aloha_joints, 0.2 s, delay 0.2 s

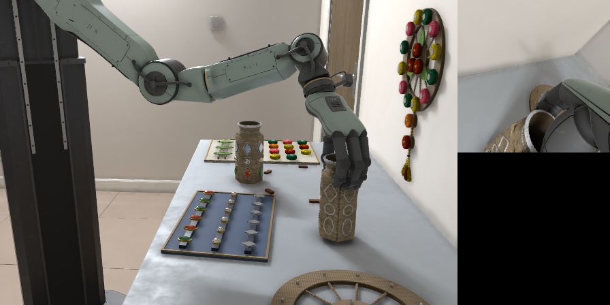R joints -43 46 63 -29 -86 51, 682 439 143, -1 0 -100, 98 -20 -1, 67, tips 20 13 149, 27 99 150, 5 99 150, -16 94 145. Torso joints 645. Camera 1261 -188 431, -82 50 -29, 52 85 1
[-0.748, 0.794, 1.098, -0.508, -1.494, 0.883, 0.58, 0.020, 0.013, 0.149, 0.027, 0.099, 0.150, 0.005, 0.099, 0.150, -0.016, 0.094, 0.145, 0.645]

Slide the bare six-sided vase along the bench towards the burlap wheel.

[-0.715, 0.957, 0.779, -0.591, -1.483, 1.163, 0.46, 0.020, 0.025, 0.148, 0.027, 0.091, 0.149, 0.005, 0.093, 0.149, -0.016, 0.094, 0.145, 0.645]
